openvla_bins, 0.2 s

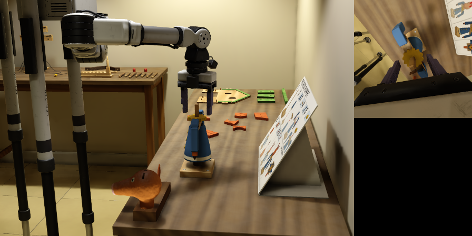R 63 -25 1592, 1 96 26, 91 10 -41, 70. Base. Camera 594, -2 -97 -26

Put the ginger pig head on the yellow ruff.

127 104 119 128 128 128 162 128 128 128
